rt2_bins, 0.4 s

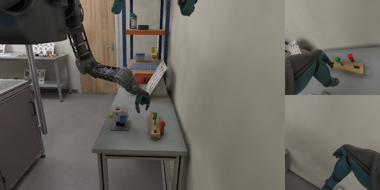R 438 -411 588, 0 0 -100, 100 0 0, 96, tips 15 -12 123, 21 106 124, 4 106 125, -13 107 122. L 415 162 140, 2 0 -100, -74 -67 -2, 24, tips 15 -20 125, 15 -74 126, 6 -43 75, -10 -40 66. Base. Camera 432 -763 557, -2 94 -34, 100 3 1

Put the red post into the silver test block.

0 128 128 128 128 128 128 0 128 128 128 128 128 128 128 128 128 128 128 128 189 114 118 130 130 71 191 128 128 128 128 128 128 128 128 128 128 128 128 128 128 128
